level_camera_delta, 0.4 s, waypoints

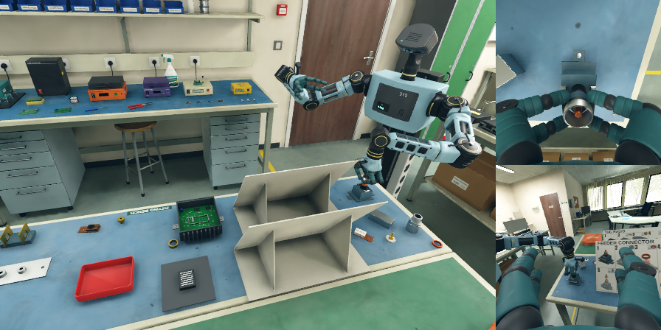R 302 391 1222, 50 7 -86, -86 13 -49, 112, tips 19 -66 131, 19 66 131, -19 66 131, -19 -66 131. L 536 707 973, 0 100 0, -28 0 96, 18, tips 19 17 108, 19 -17 108, -19 -17 108, -19 17 108. Base. Camera 781, 2 55 84, 100 -4 0

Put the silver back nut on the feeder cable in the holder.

R500500500500500500500 L500512500500500500485t500496497i500507496m500507496r500493496 B500500500
